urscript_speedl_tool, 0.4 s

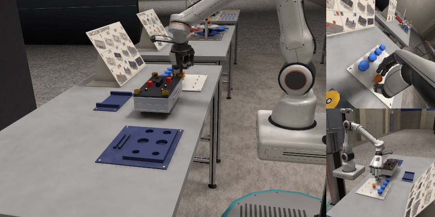R 50 424 1455, 0 100 0, 7 0 100, 37, tips 21 37 177, 33 95 178, 9 96 178, -14 57 94, -31 56 85. Base. Camera 468, -1 37 93, 100 4 0

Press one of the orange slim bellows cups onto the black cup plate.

speedl(in_tool([0.000, 0.000, 0.000, 0.00, 0.00, 0.00]), a=5)
rq_move(213)
set_thumb([0.000, 0.015, 0.000])
set_index([0.000, -0.021, 0.000])
set_middle([0.000, -0.017, 0.000])
set_ring([0.000, 0.000, 0.000])
set_little([0.000, 0.000, 0.000])
set_base([0.000, 0.000, 0.000])
